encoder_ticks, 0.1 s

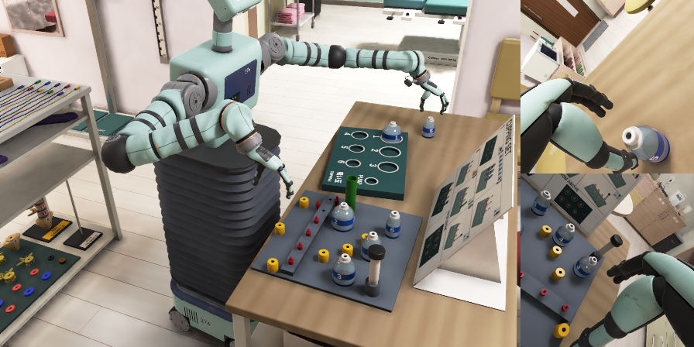R joints 13 86 11 127 100 -92 68, 428 -365 232, 0 0 -100, 100 0 0, 81, tips 13 -10 103, 18 89 104, 3 90 105. L joints 44 66 -22 67 79 -70 35, 603 522 108, 0 0 -100, -97 -22 0, 58, tips 13 -4 105, 20 -75 105, 5 -74 105. Torso joints 240. Base. Camera 955 -1255 925, -45 72 -53, 86 51 -3
2201,3027,2170,3489,3185,1001,2824,81,13,-10,103,18,89,104,3,90,105,2549,2798,1795,2811,2948,1250,2442,58,13,-4,105,20,-75,105,5,-74,105,240,0,0,2048

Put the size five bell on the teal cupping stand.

2202,3027,2169,3489,3185,1001,2824,81,13,-10,103,18,89,104,3,90,105,2538,2777,1790,2788,2927,1285,2421,58,13,-4,105,20,-74,105,5,-74,105,240,0,0,2048
